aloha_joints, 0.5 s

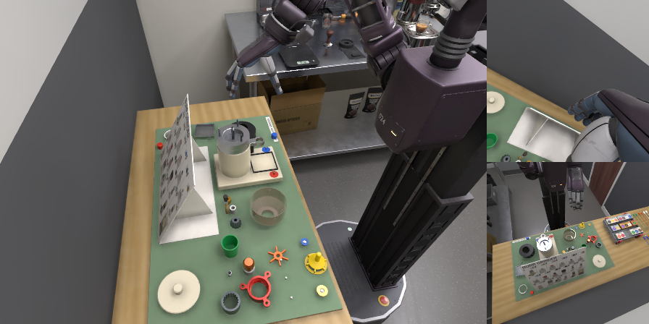R joints 149 13 -122 91 115 -68 79, 488 14 1313, -5 10 -99, 98 -20 -7, 81, tips 13 -10 103, 18 89 104, 3 90 105, -11 90 102, -24 88 86. Torso joints 741. Base. Camera 595 539 1665, -10 -68 -73, -99 17 -2
[2.596, 0.223, -2.128, 1.592, 2.014, -1.191, 1.379, 1.00, 0.013, -0.010, 0.103, 0.018, 0.089, 0.104, 0.003, 0.090, 0.105, -0.011, 0.090, 0.102, -0.024, 0.088, 0.086, 0.741, 0.000, 0.000, 0.000]

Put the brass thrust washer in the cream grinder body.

[2.525, 0.248, -2.249, 1.504, 2.063, -1.192, 1.581, 1.00, 0.013, -0.010, 0.103, 0.018, 0.089, 0.104, 0.003, 0.090, 0.105, -0.011, 0.090, 0.102, -0.024, 0.088, 0.086, 0.741, 0.000, 0.000, 0.000]
